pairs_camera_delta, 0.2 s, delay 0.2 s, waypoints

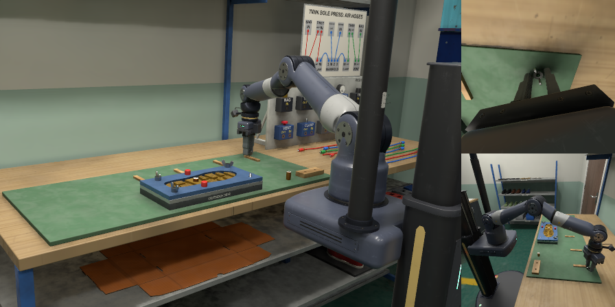R 68 -10 1811, -4 97 24, 50 -19 85, 28. Base. Camera 457, 4 -97 -24

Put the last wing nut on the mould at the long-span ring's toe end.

position x=+0 y=-1 z=+0 rotation rx=+0.1 ry=+0.1 rz=+0.1 grip=-19 | base forward=+0 left=+0 turn_left=+0.0
